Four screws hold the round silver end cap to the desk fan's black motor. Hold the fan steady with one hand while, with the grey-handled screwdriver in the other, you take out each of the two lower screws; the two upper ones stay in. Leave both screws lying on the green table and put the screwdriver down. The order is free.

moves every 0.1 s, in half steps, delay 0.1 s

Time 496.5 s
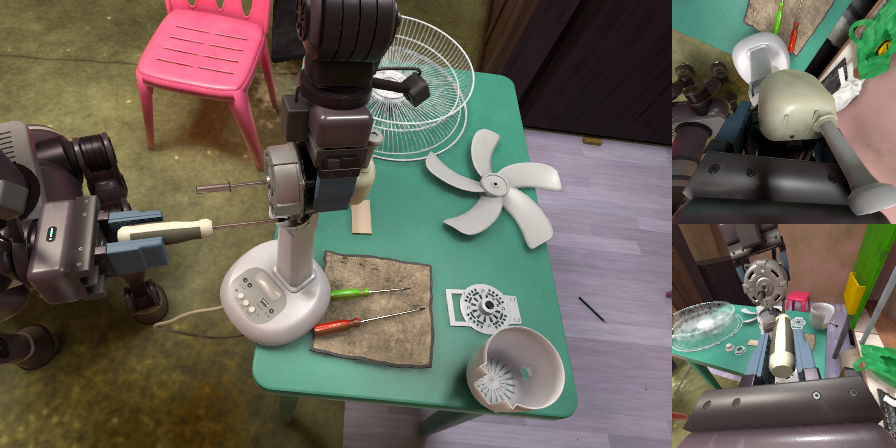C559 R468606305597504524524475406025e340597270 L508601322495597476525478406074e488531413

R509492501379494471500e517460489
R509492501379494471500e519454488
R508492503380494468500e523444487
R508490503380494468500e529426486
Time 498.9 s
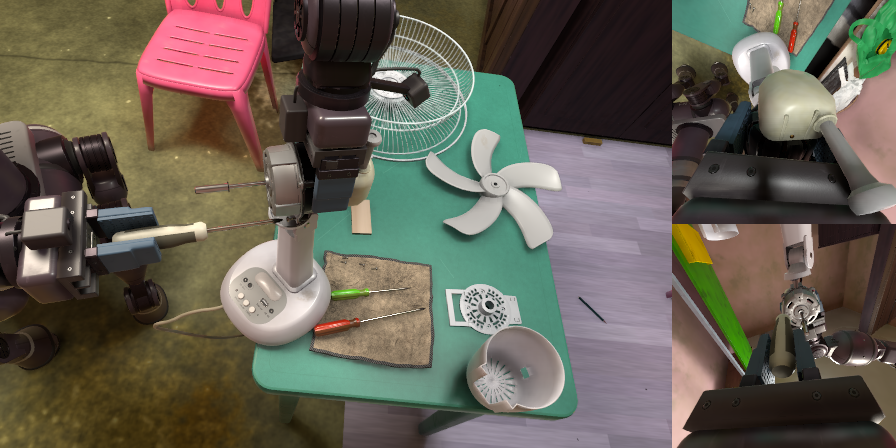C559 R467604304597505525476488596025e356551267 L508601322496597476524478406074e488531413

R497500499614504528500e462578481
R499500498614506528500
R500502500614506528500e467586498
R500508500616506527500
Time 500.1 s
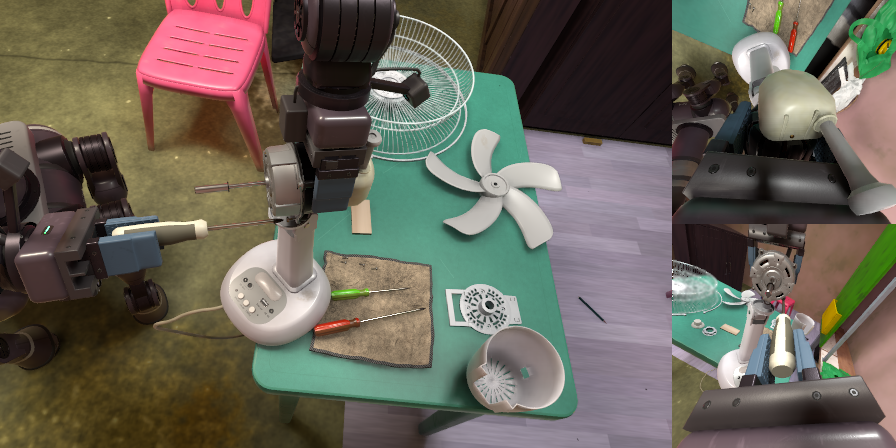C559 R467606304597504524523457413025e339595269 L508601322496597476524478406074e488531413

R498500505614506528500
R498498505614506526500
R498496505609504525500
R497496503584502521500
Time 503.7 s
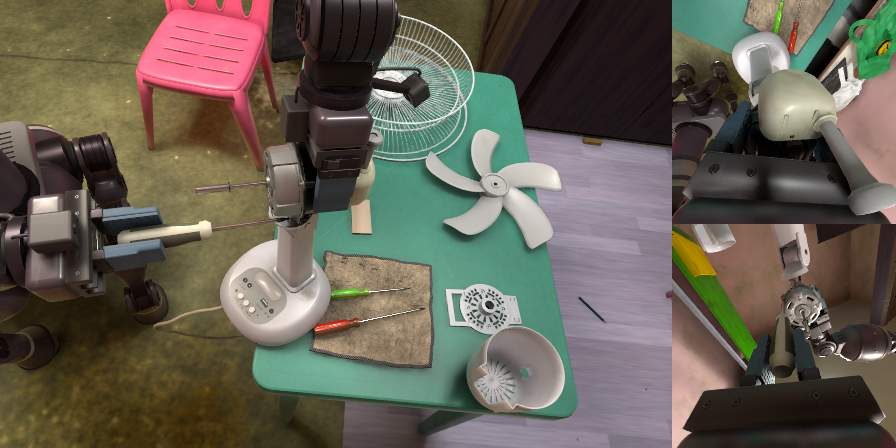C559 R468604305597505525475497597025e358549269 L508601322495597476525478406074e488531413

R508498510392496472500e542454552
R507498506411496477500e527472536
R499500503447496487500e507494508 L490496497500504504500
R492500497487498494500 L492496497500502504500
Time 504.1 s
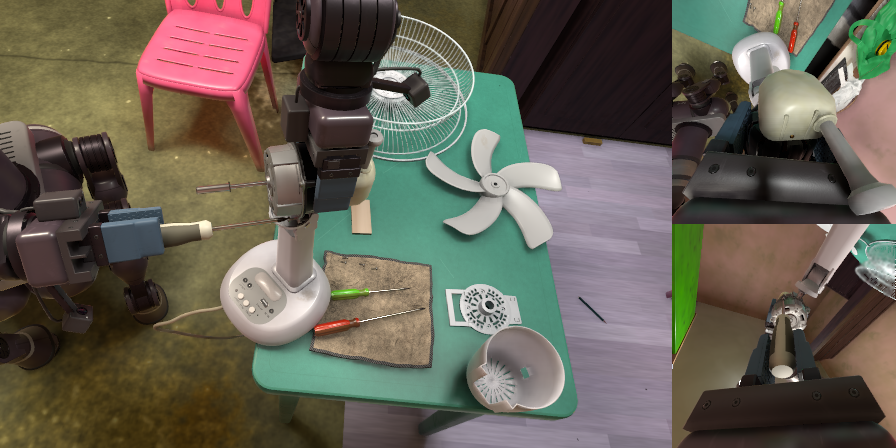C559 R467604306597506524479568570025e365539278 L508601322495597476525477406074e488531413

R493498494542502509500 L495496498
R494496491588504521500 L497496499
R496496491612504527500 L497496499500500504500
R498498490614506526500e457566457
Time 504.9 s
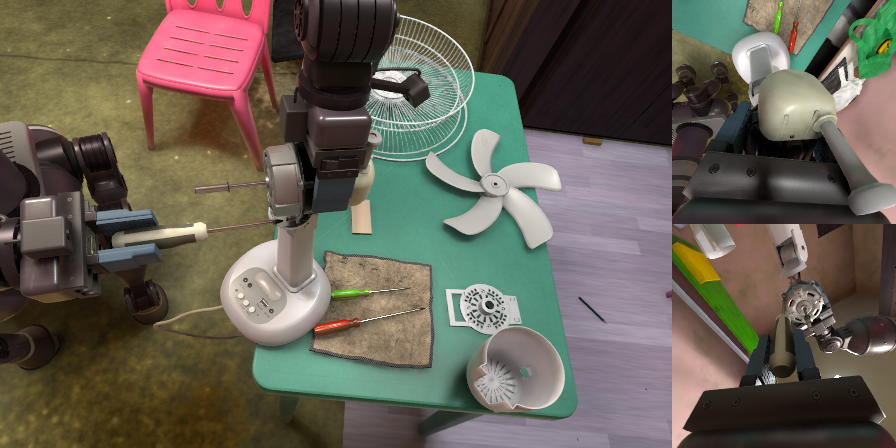C559 R467603304597505525478467592025e352557265 L508601322495597476524477406074e488531413

R498502501614506528500e463588493
R500502500614504528500
R500504500616504527500e470592512
R500506500616506527500
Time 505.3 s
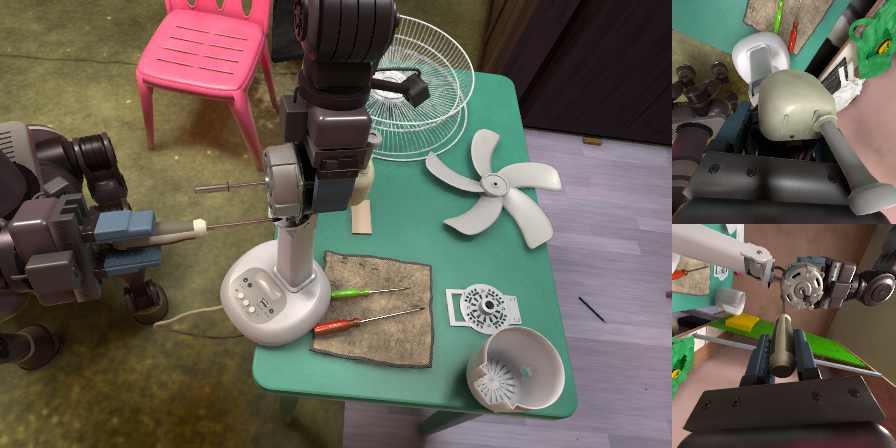C559 R467604304597505525495407537025e344576263 L508601322496597476524478406074e488531413

R500504500614506528500
R499506503614506528500
R497504503614506526500
R498504505614506526500
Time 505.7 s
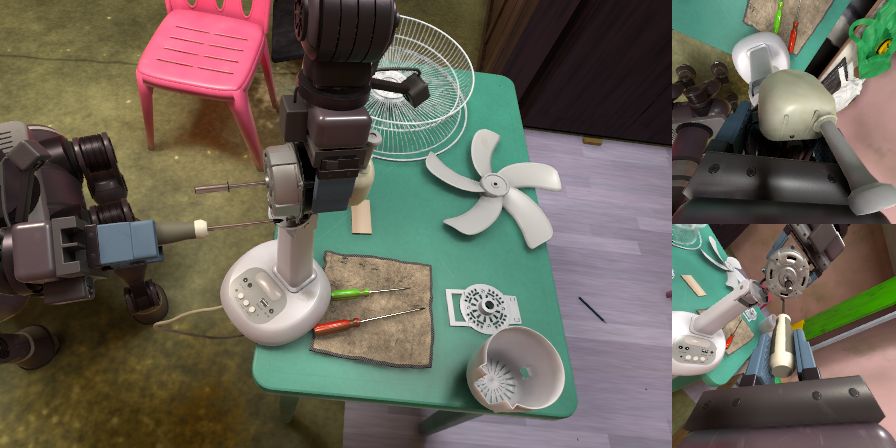C559 R467605304597504524515411456025e340591267 L508601322496597476524478406074e488531413

R497502503614506526500
R498502505614504526500
R498500505614504528500
R498500505614506528500
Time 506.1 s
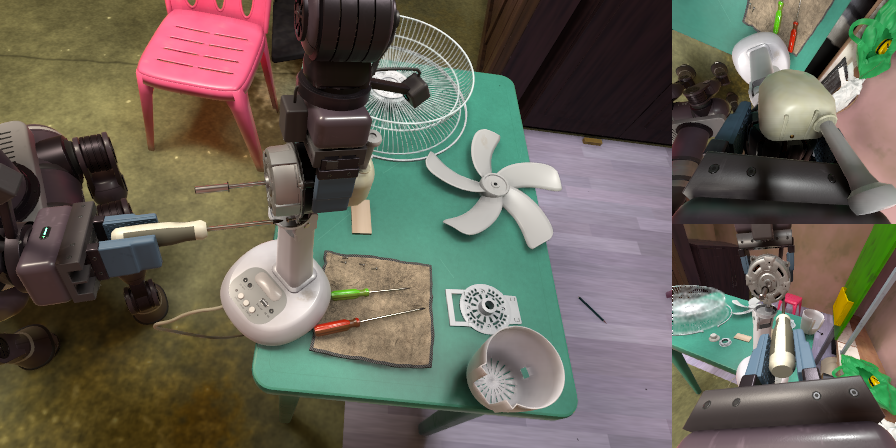C559 R467606304597503524524476406025e338598270 L508601322496597476524478406074e488531413

R498496505614506528500
R498498505609504525500
R499498503584504521500
R500498500555502513500
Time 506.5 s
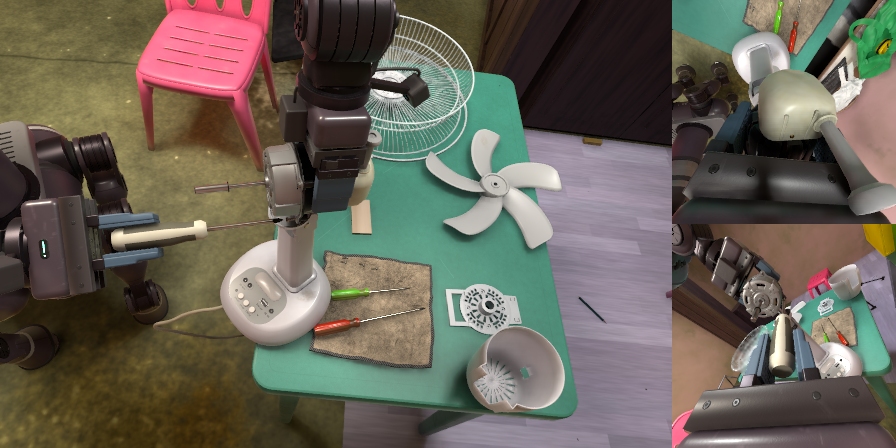C559 R466605306597504524517557420025e338602272 L508601322496597476524478406074e488531413

R500498500526502505500
R497500499509500501500
hold
R499498498
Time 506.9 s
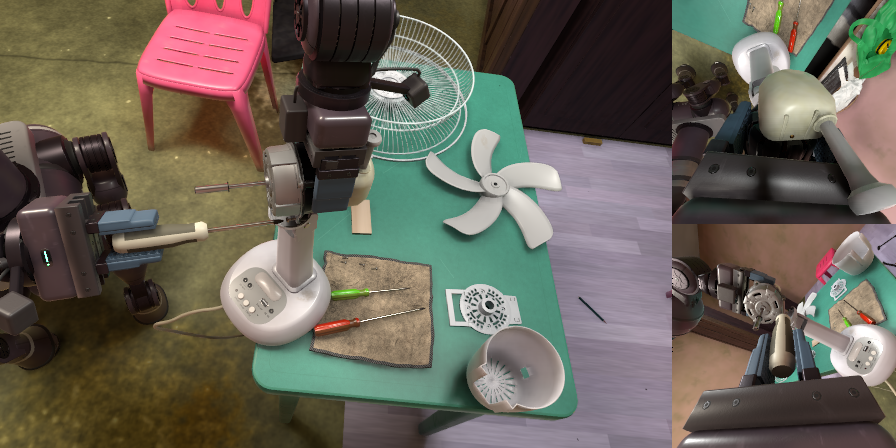C559 R466605306597504523512577437025e337603273 L508601322496597476524478406074e488531413

R497498499
R484498498e487498488
R469498497
R465498514
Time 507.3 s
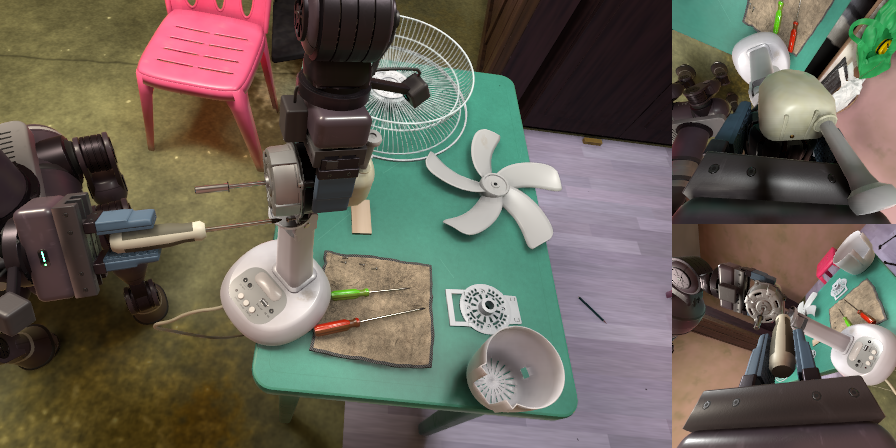C559 R465605305597504524512576437025e336603272 L508601322495597476524477406074e488531413

R469500540
R474500560
R482500563
R498500550
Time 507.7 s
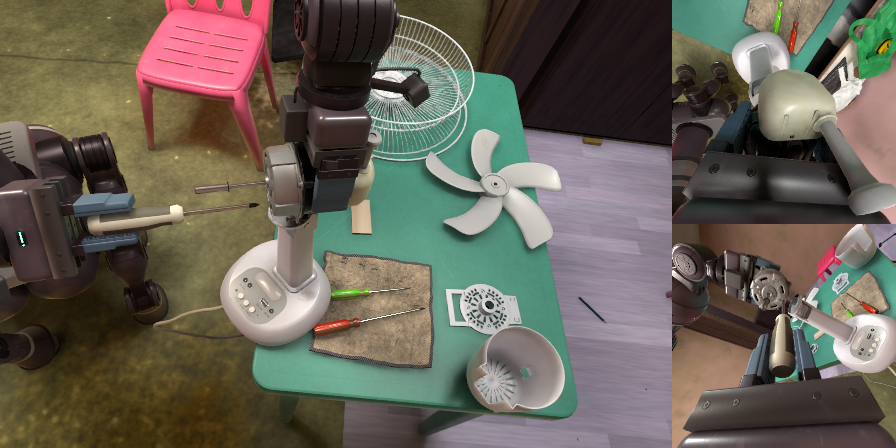C559 R459605312597504524512576437025e332607273 L508601322495597476524477406074e488531413

R514500535
R523500519
R521502509
R514500503
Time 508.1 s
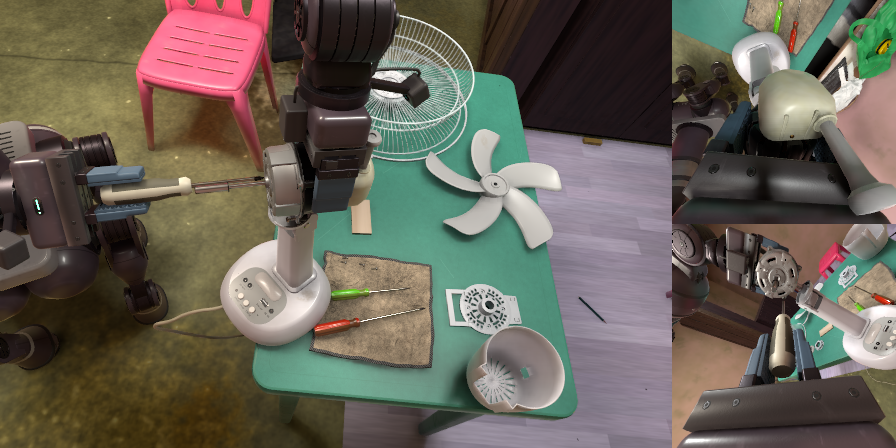C559 R461605320597504524512576437025e335611278 L508601322496597476524477406074e488531413

hold
hold
hold
R504500500
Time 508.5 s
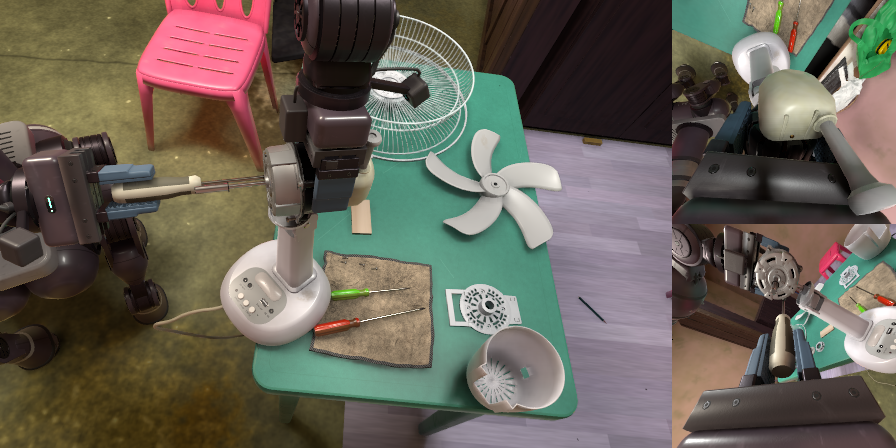C559 R462605321597504524512576437025e337610279 L508601322496597476524477406074e488531413

R510500503 L495496498
R510498504 L493496498
R508498503496500500500 L490496497498498507500
R508498503479500495500
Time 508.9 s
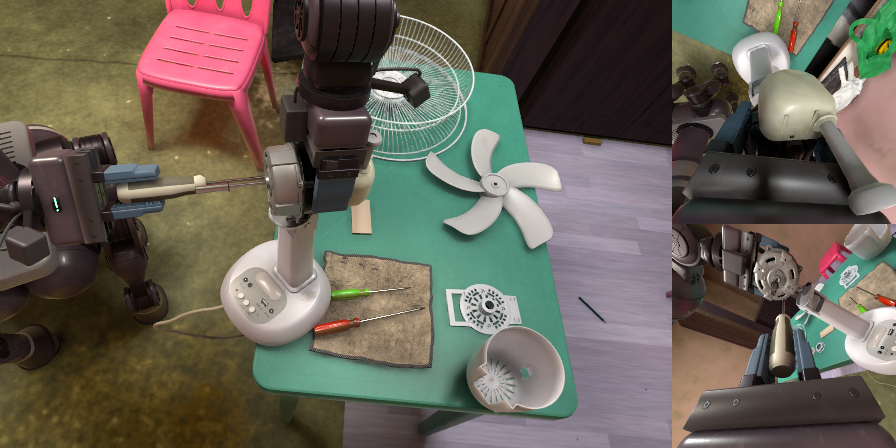C559 R464605321597504524512576436025e338610279 L508601322496597476524477406074e488531413

R507500502455498490500
R508500499429496483500
R508500499408496479500e516460476
R508498499393496474500e518452476
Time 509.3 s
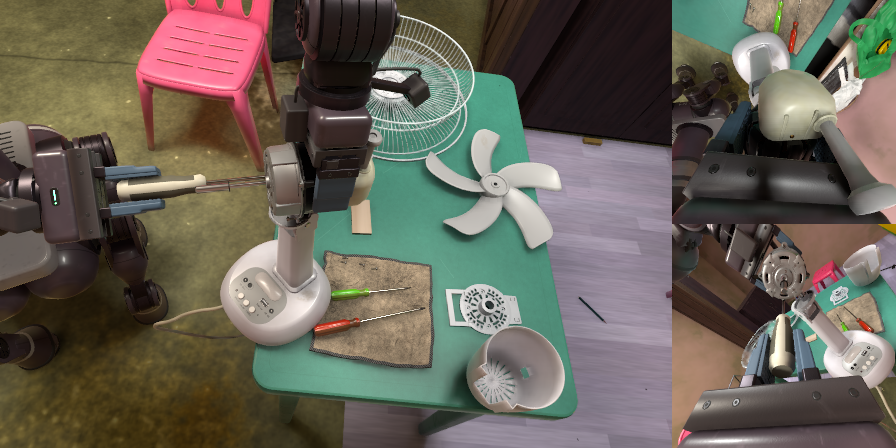C559 R464606321597505524519546414025e338607277 L508601322496597476524477406074e488531413

R507498497383494471500
R509496496380494470500
R507496497380494470500
R508494499380494468500e528430478
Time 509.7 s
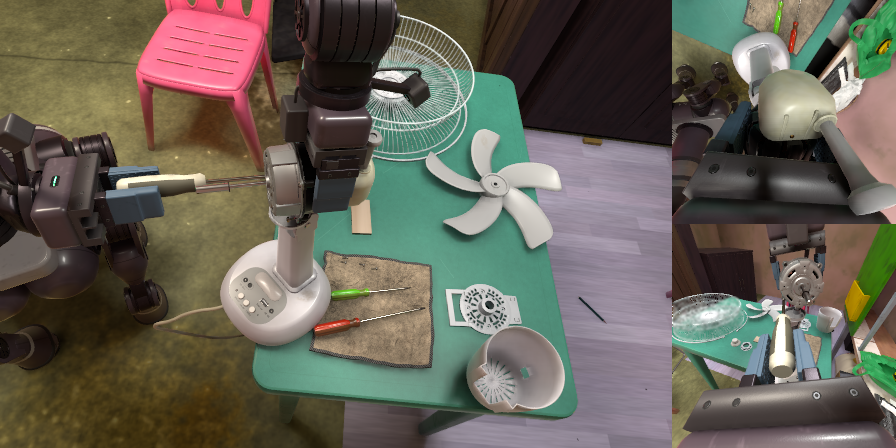C559 R464606320597504524524465409025e341597271 L508601322495597476524478406074e488531413

R507492497378494469500e534416478
R507490497378494469500e536410483
R508490499380494468500e540406493
R508492499380494468500e544400502
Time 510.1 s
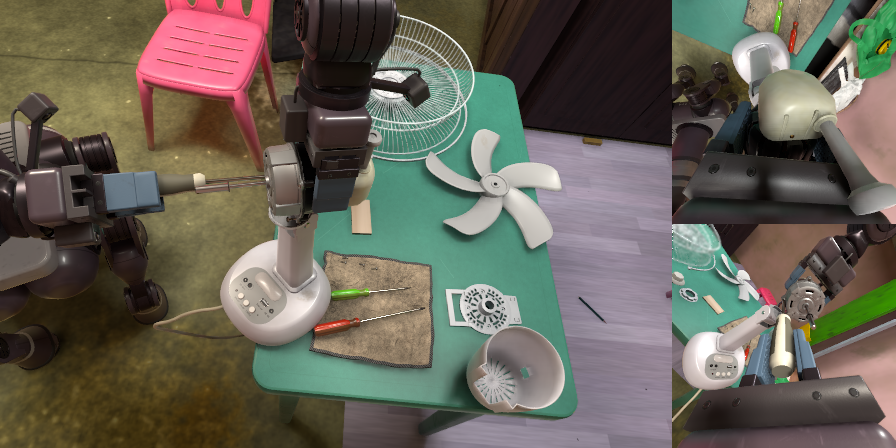C559 R464605319597505525513405470025e346581266 L508601322496597476524478406074e488531413

R508492499380494468500e548398513
R507492502380494468500e551398525
R508492503380494468500e553400535
R507492506380494468500e553404546
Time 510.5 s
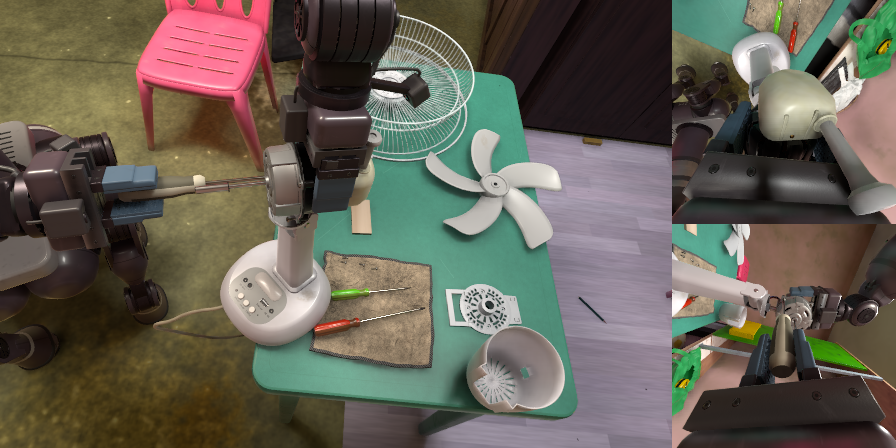C559 R464605319597505525491415552025e355559267 L508601322496597476524478406074e488531413

R507494506382494467500e553416557
R507496506392494472500e541438550
R505496507411496477500e520478524
R499498503447498487500e499506496 L492496497500498506500
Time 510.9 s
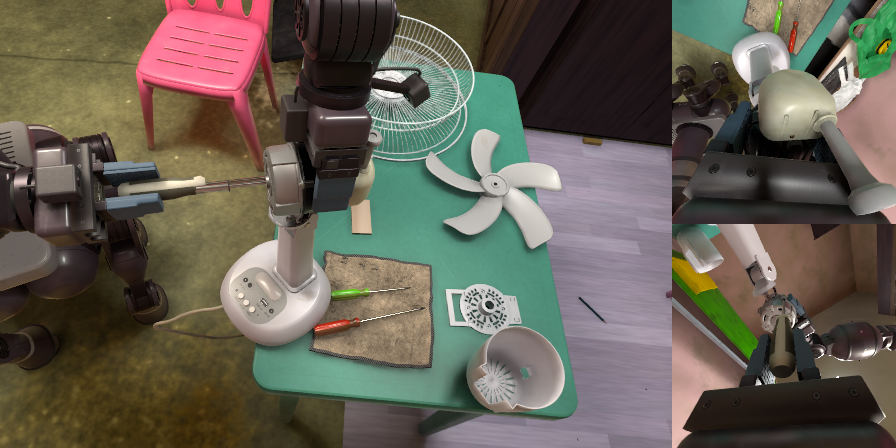C559 R464604320597506524477481595025e364542277 L508601322495597475524477406074e488531413

R490500497487498494500 L494496496500500504500
R491500493542500509500
R494498491588504521500
R498498490610506527500 L497496499
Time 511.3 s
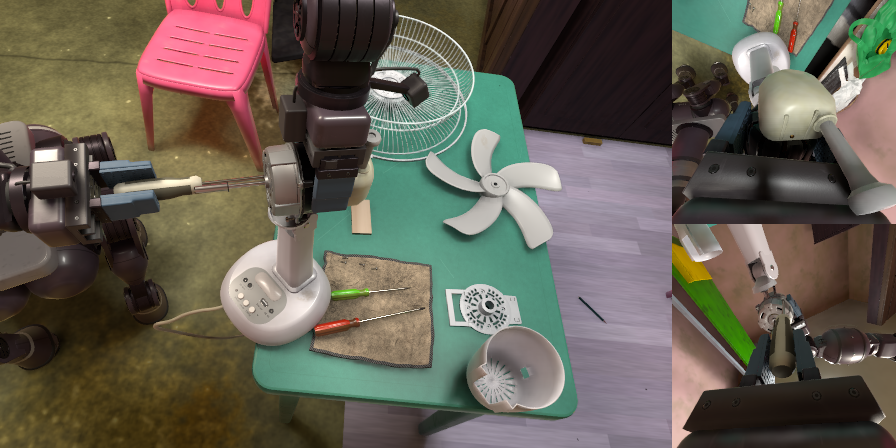C559 R463604320597505525477475594025e362545273 L508601322496597476524477406074e488531413

R497500493614506526500e450596462 L497496497
R499502496614506526500e454598475
R499502498614506528500
R499502498616506527500e457602495
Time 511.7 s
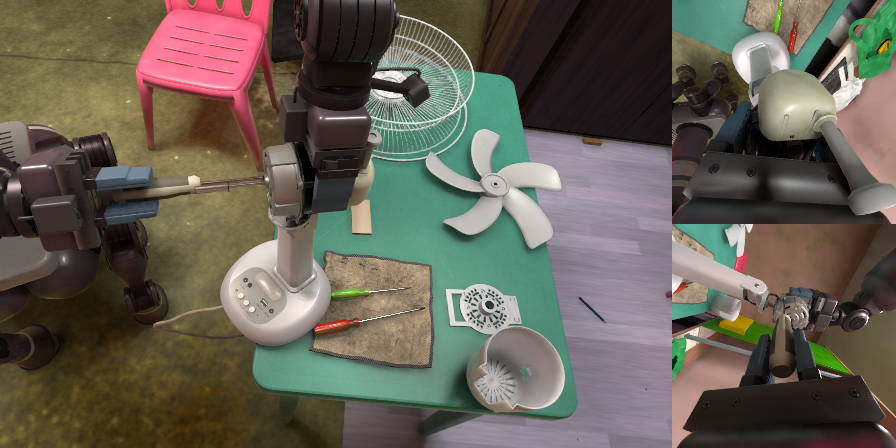C559 R463605319597505525493411545025e352564265 L508601322496597476524477406074e488531413

R498504501616506527500
R499504503614506526500
R499502503614506526500
R497502503614506526500e475572525
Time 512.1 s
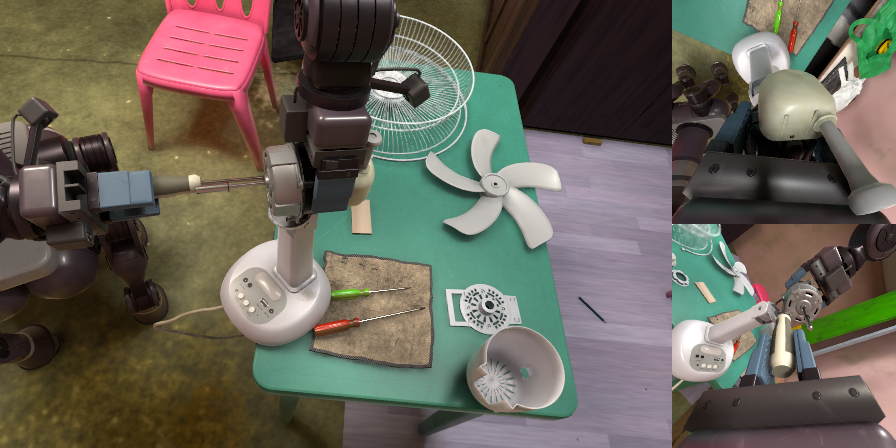C559 R463605319597504524513407465025e344585266 L508601322496597476524477406074e488531413

R498502505614506528500
R498502505614504528500
R498502505614506526500
R499500503612506527500
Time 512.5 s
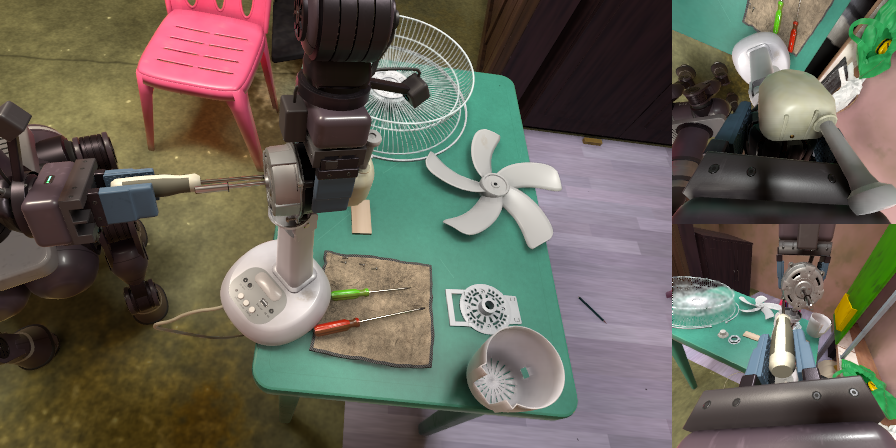C559 R463606319597504524524468409025e339599271 L508601322496597476524477406074e488531413

R498500505612506527500
R498500505614506526500
R498498505609506525500e494538528
R499496503584504521500
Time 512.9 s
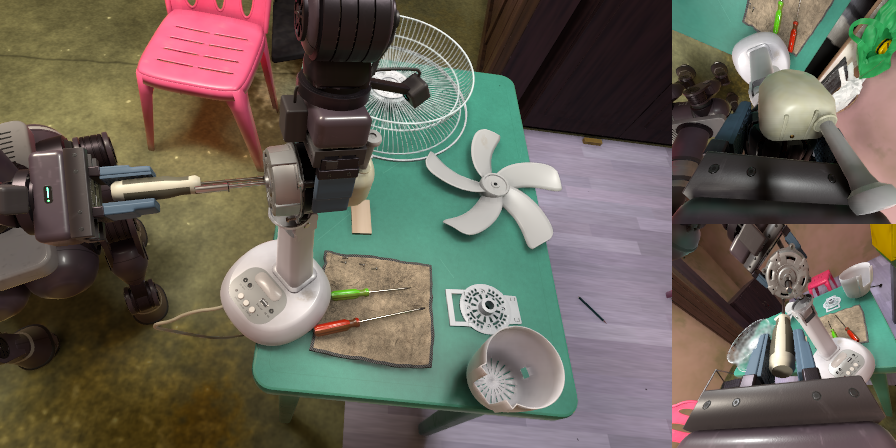C559 R462606320597504523518549415025e337609278 L508601322496597476524477406074e488531413

R500498500553502513500
R500500500526500505500
R500500500509500501500
hold
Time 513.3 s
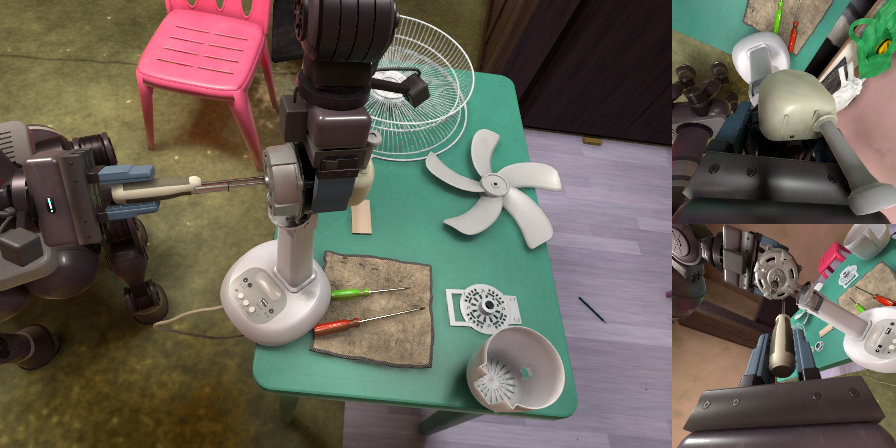C559 R463605320597504524512576437025e336613281 L508601322496597476524477406074e488531413

hold
R504500500
R510500503
R510498504 L493496498
R509498505497500499500 L490496497498498507500
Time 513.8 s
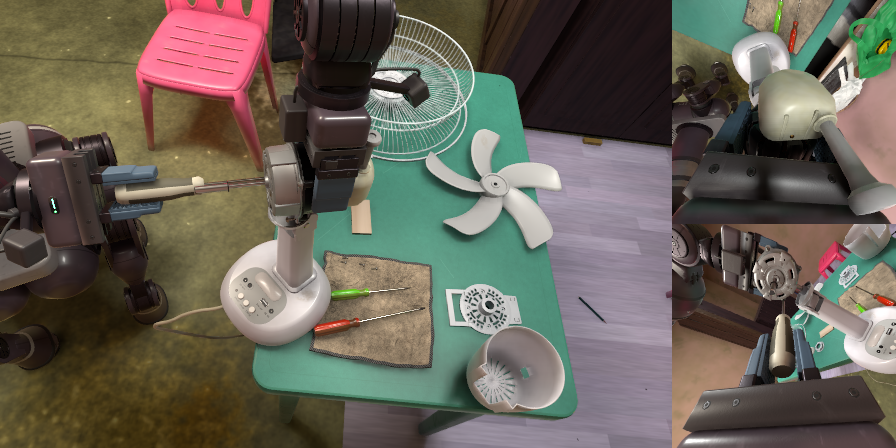C559 R464606321597505524512576437025e337613281 L508601322496597476524477406074e488531413

R508498503478498494500
R510498503454498488500
R510498503428496481500
R509498501409496476500
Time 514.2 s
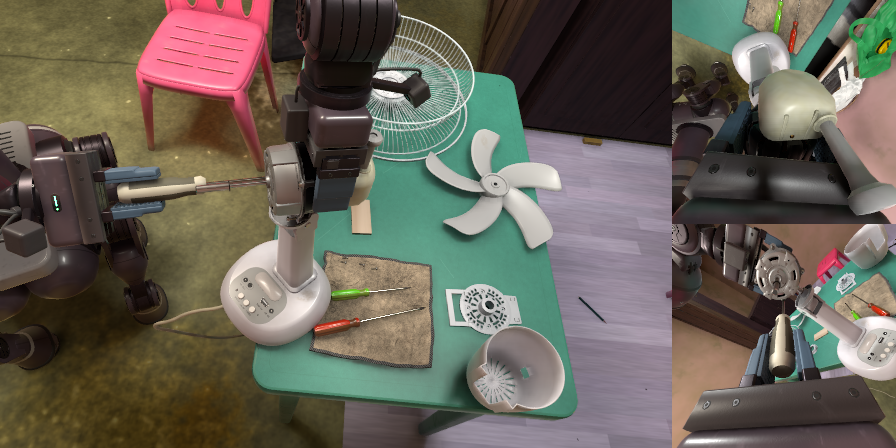C559 R464606321597505524515565426025e338611280 L508601322495597475524477406074e488531413

R508498499392494472500
R508496499383494471500
R509496501380494470500e520448475
R509494501380494468500
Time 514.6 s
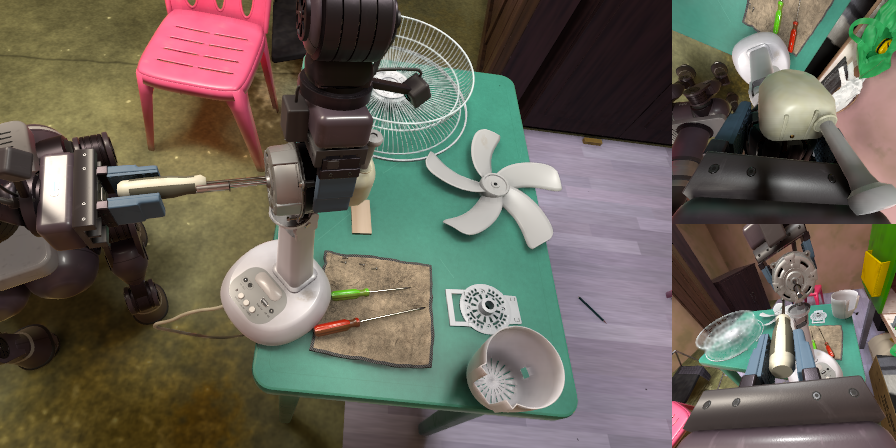C559 R464606320597504524524497403025e339604275 L508601322495597476524477406074e488531413

R508494499378494469500
R508492499378494469500
R508492499379494471500e530426477
R508494499380494468500e536414482
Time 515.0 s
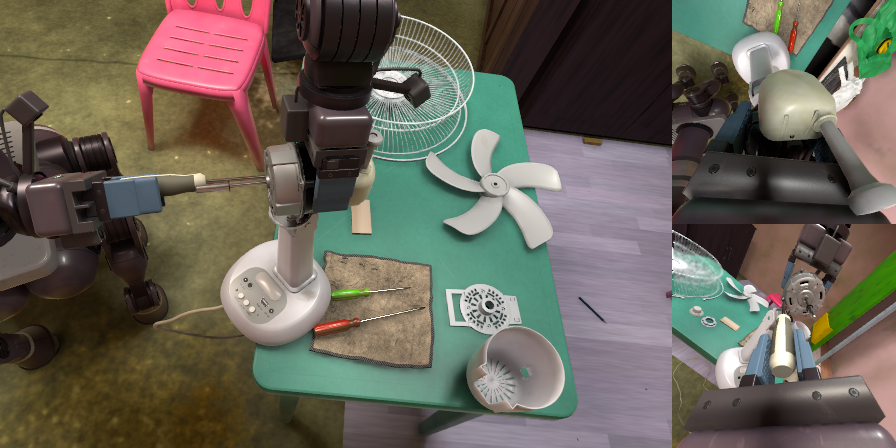C559 R464605319597504524518421442025e342593269 L508601322495597476524477406074e488531413

R508494499380494468500e540406486
R509492501378494469500e543398496
R507492502378496469500e550390506
R508494503378496469500e553390520
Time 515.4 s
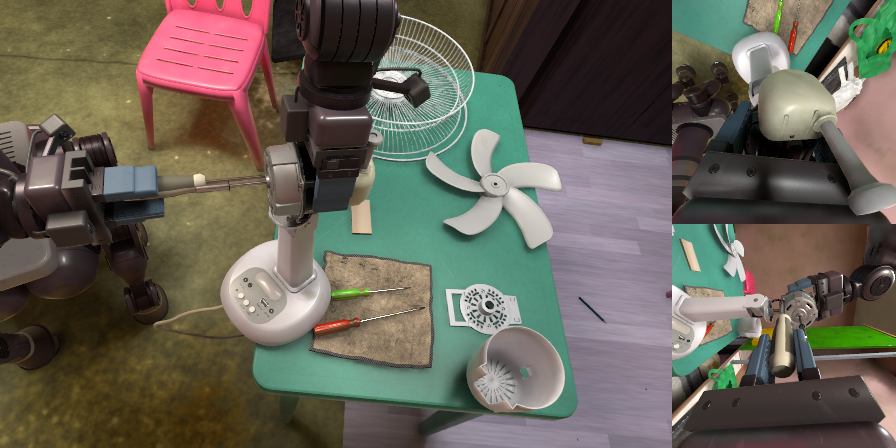C559 R464605319597504525498403523025e349574265 L508601322495597476524477406074e488531413

R508494503378496469500
R509494505380496470500e553402541
R509496505395496473500e549414547
R507498506411496477500e542436546
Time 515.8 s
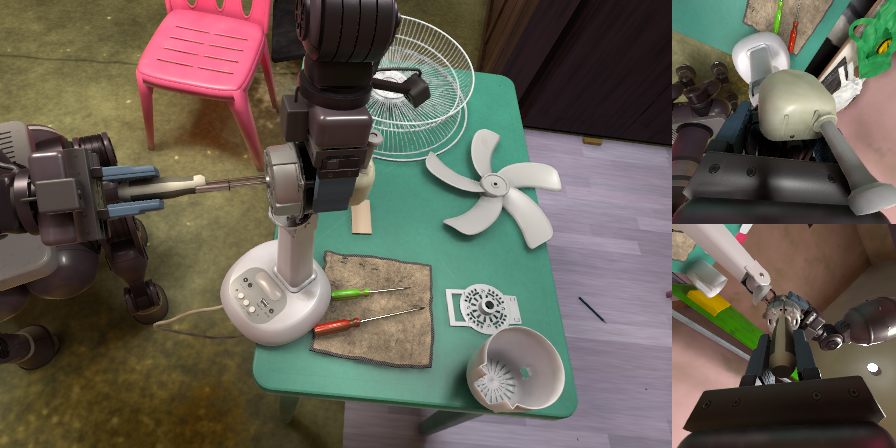C559 R464604320597505525480456587025e359553270 L508601322495597476524477406074e488531413

R499498503447498487500e521464526 L490496497500498504500
R492500497486500497500 L492496497
R493500492542502509500 L497496497
R494500491587504519500e461562455
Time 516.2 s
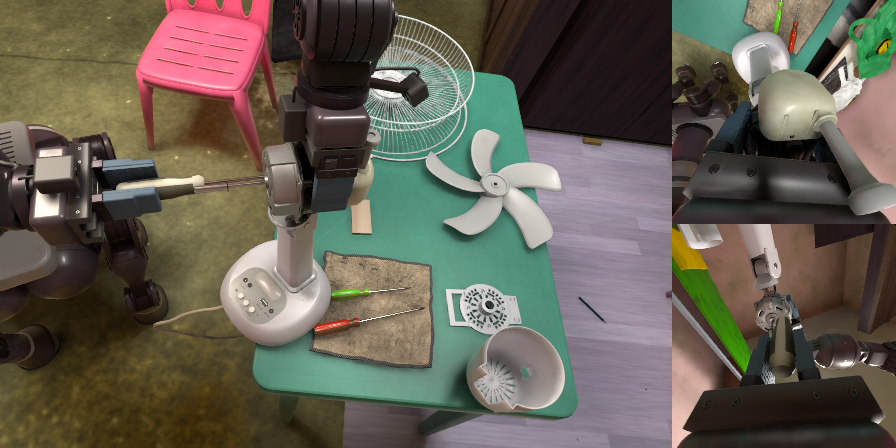C559 R463604320597505524476495597025e363544275 L508601322496597476524477406074e488531413

R496500491609504525500e454580454 L497496499500500504500
R498498494614504528500e453588463
R499500496614506528500
R499502498614506528500e453602484
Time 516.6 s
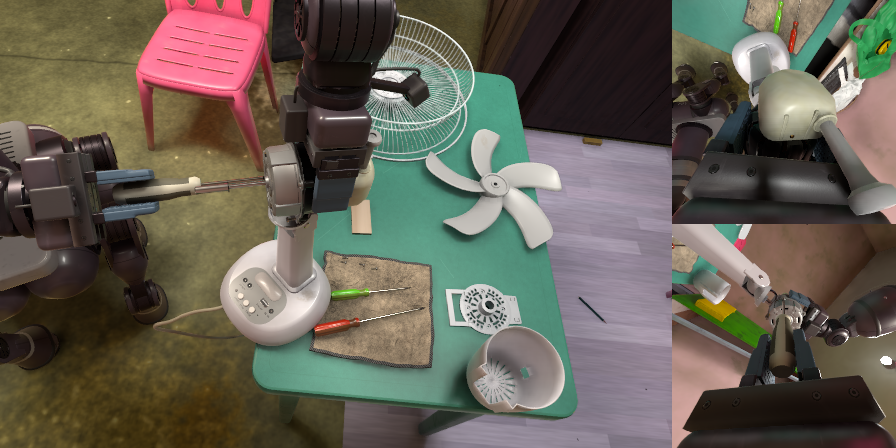C559 R463604319597505525485430570025e355559267 L508601322496597476525477406074e488531413

R499504498614506528500
R499502498614506528500e461600505
R499502503614506526500e465594514
R498502505614506526500
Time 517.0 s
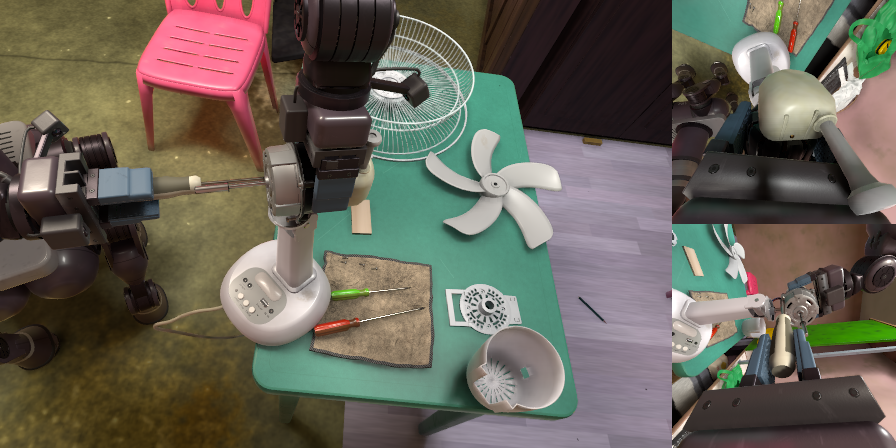C559 R463605318597505524506400495025e346580265 L508601322496597476525477406074e488531413

R498504505614506526500
R497504503614504528500e480568525
R500502504614504528500
R500500504614506526500
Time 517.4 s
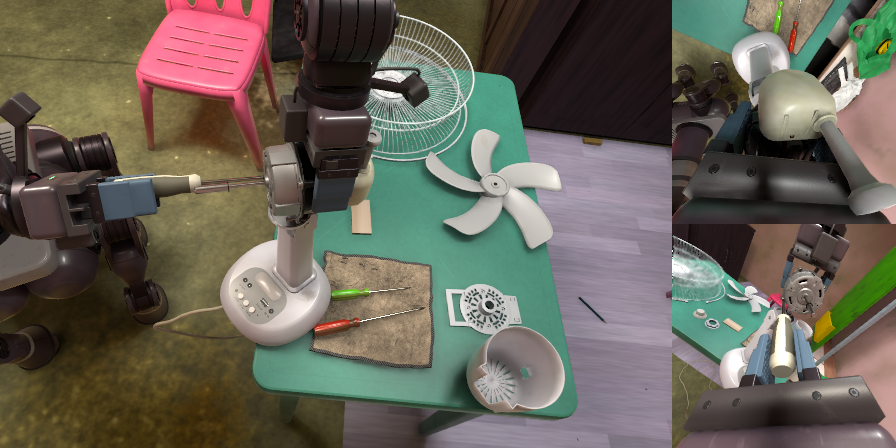C559 R463606319597504524522439424025e340596270 L508601322496597476525477406074e488531413

R498500505614506526500
R496500506614506526500e489540526
R498498505612506528500
R499498503607506526500
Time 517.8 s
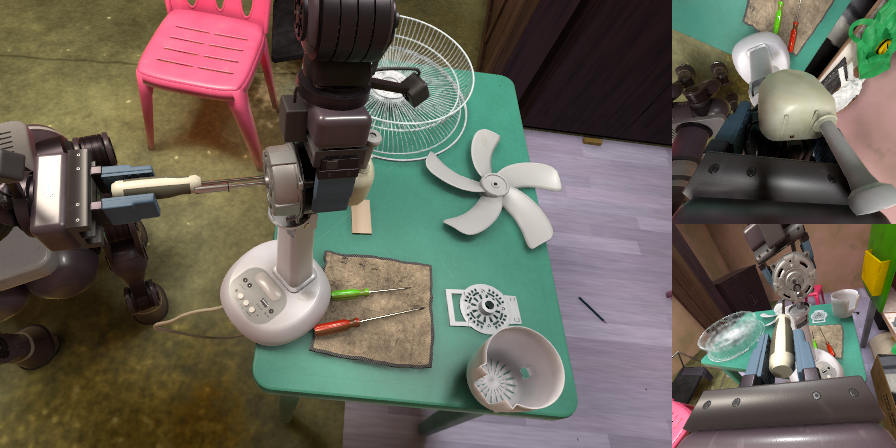C559 R463606320597504524523520405025e338606276 L508601322496597476525477406074e488531413

R499498503584504521500
R498498501555502513500
R500498500526500505500
hold
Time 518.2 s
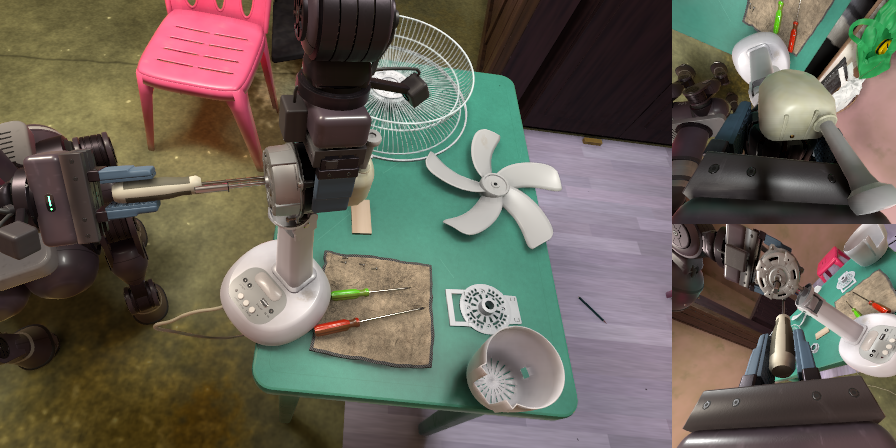C559 R463605320597505524513574434025e336612280 L508601322496597476525477406074e488531413

R500500500500500500500
hold
R496498500
R481498497
R464498491
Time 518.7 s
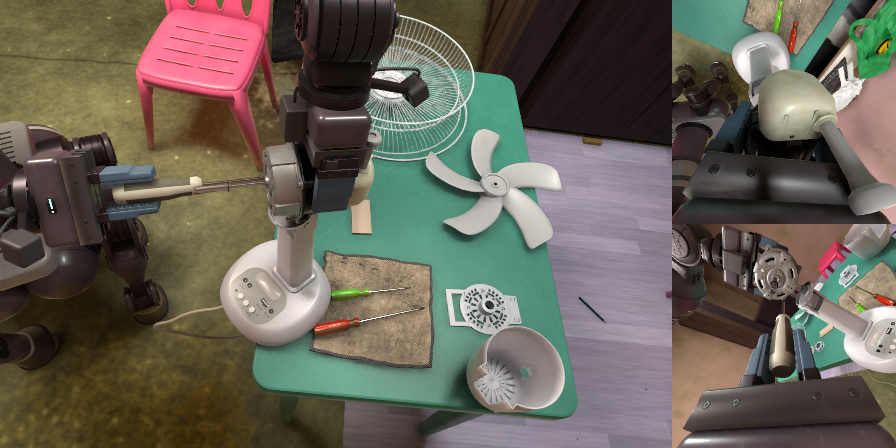C559 R463605320597505524512576436025e336612280 L508601322495597476525477406074e488531413

R447498487
R440496485
R448496488 L496488500
R462498491 L494482500
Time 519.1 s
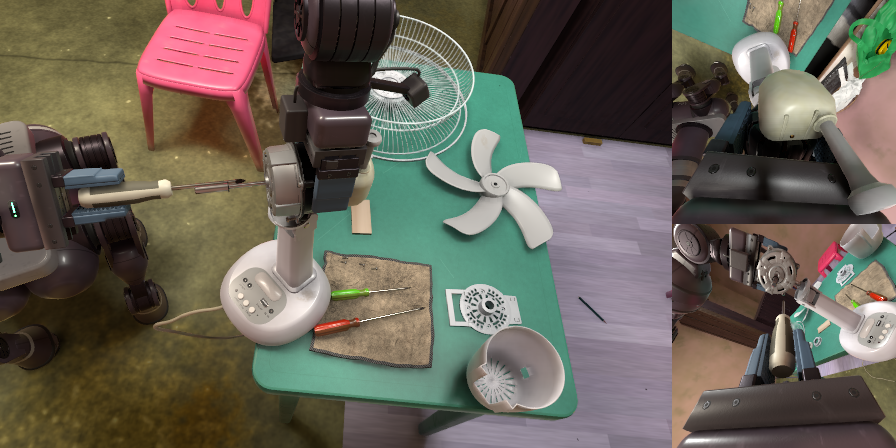C559 R453605318597505524512576436025e328614276 L508601322496597476525477406074e488531413

R481498495 L494470502500500506500
L493458505
L493450505498500507500
L494450502
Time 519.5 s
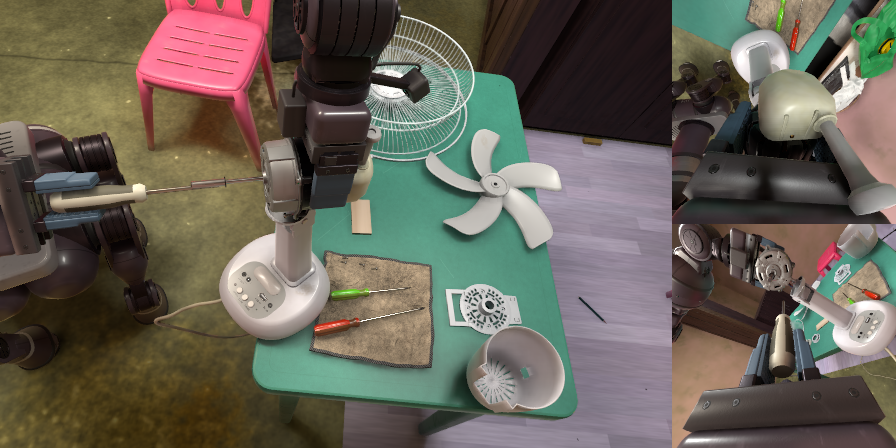C559 R448605316597505524512576436025e323615274 L507598322494597478525480405074e488530413

L494452502496500506500
L493454505
L493458505498500507500
L493462505
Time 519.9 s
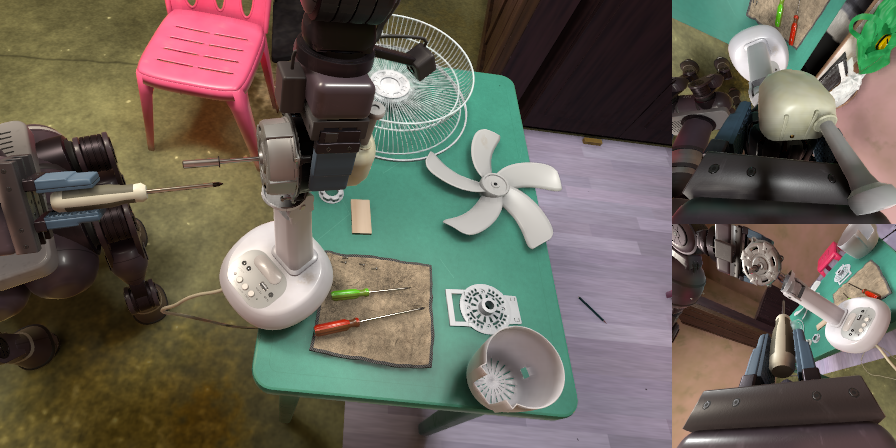C559 R448605316597505524512576436025e323615274 L507591323493597477525479405074e487528415

R496500501 L494470502
L495474504
hold
L497484503
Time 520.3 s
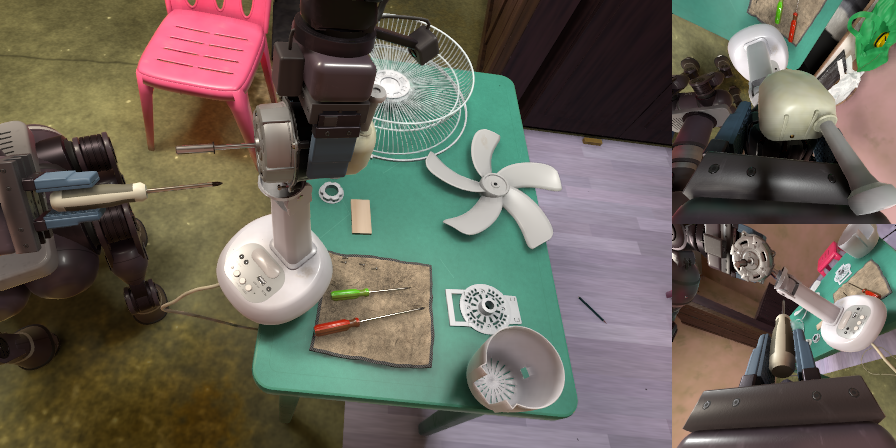C559 R448605317597505524512576436025e323615275 L506587323493597476525479406074e486527416

L498488501498500507500
hold
R498498501 L496486501
hold
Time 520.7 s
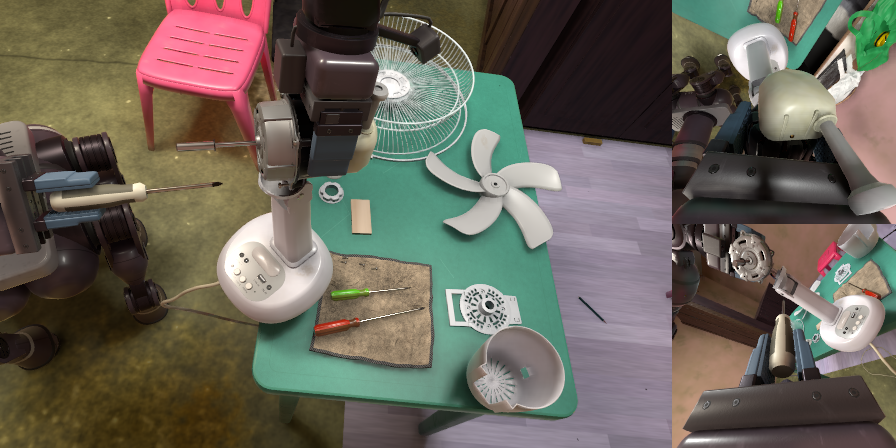C559 R448605317597505524512576436025e323615274 L506587323492597476525479406074e486527416

hold
hold
R496498501
hold
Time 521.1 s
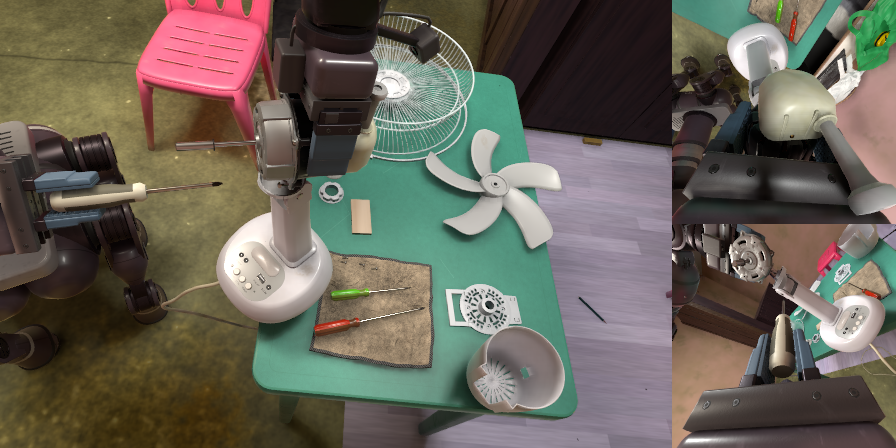C559 R448605317597505524512576436025e323615274 L506587323492597476525479406074e486527416

hold
hold
hold
hold
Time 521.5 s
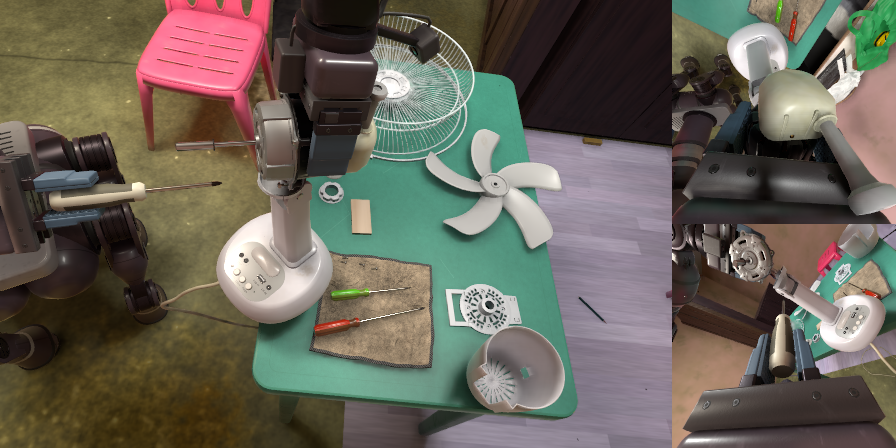C559 R448605317597505524512576436025e323615274 L506587323492597476525479406074e486527416

hold
hold
hold
L501486513500502504500
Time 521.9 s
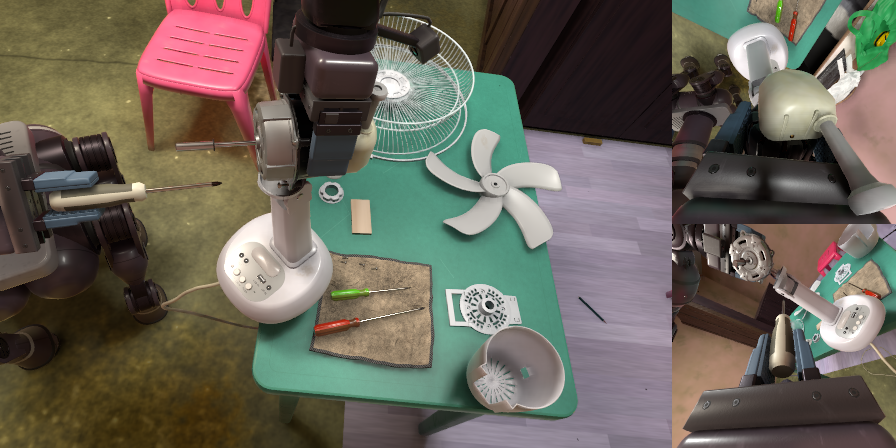C559 R448605317597505524512576436025e323615274 L506587323492597476525479406074e486527416

L503486525500504504500
L508486536500506504500
L508486542501510504500
L512484547500510504500
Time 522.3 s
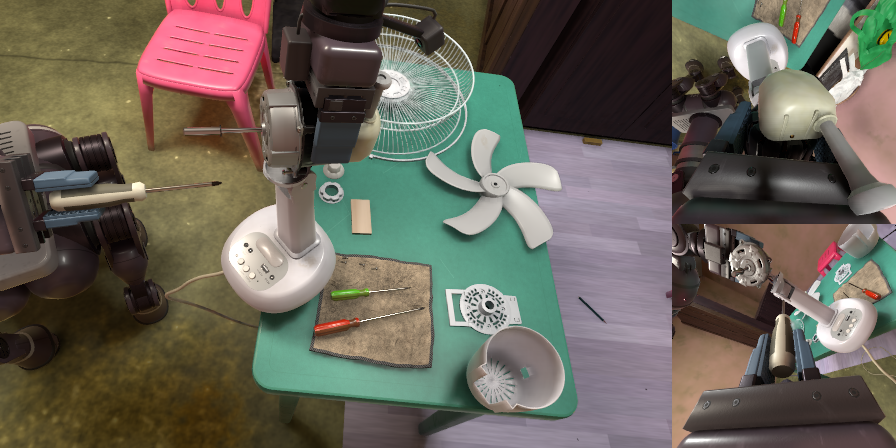C559 R448605317597505524512576436025e323615274 L508587328491597476521478405074e485525419

L513484553500512504500
L517484560500512504500
L519486564501514504500
L528486564501516504500
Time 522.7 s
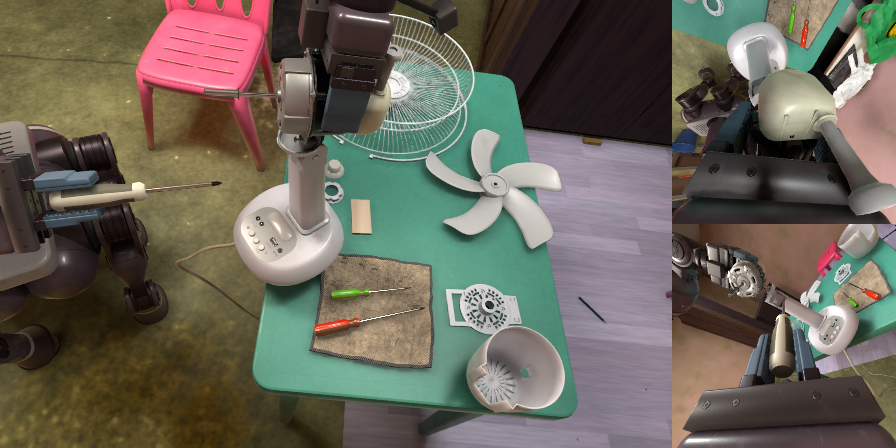C559 R448605317597505524512576436025e323615274 L511586339489597477512478403074e481522425

L533486560501516504500
L543486554501514504500
L550486545501512504500
L560488532501512504500
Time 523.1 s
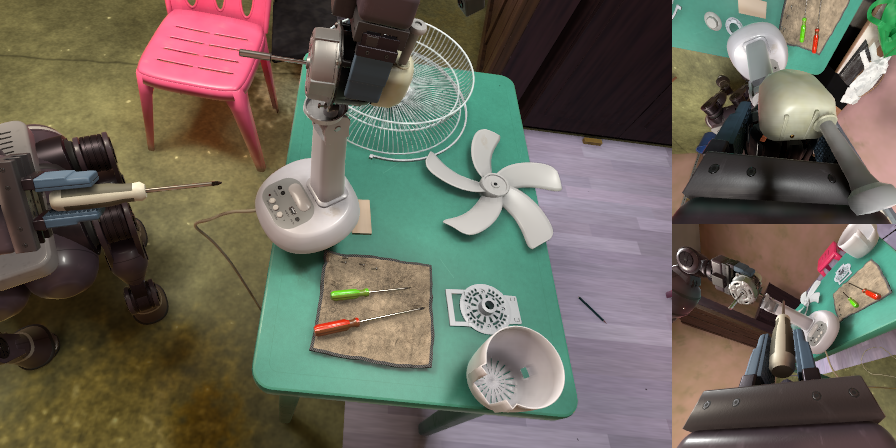C559 R448605317597505524512576436025e323615274 L519586350486597479501479402074e478519429

L564488520499510503500
L566488508499508503500
L566486504499506503500
L565488500501506504500
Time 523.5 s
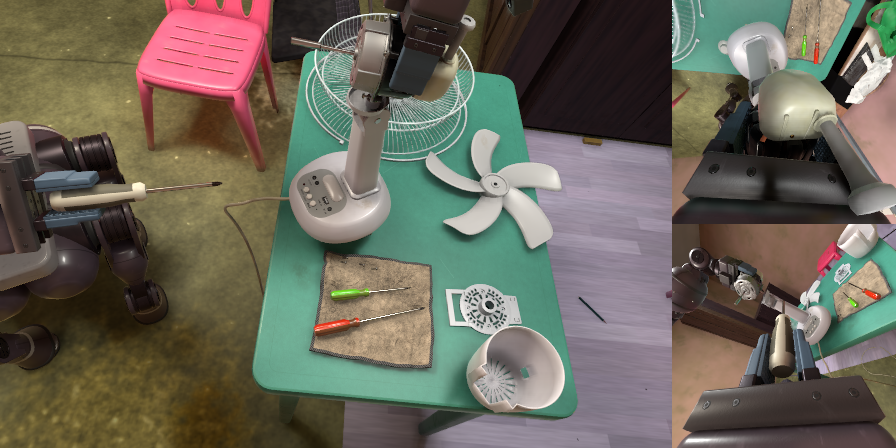C559 R448605317597505524512576436025e323615274 L533586354485597480494478403074e481522426

L565488500501506504500
L559488498499506503500
L556486499499506503500e518522454
R496498501 L549488500
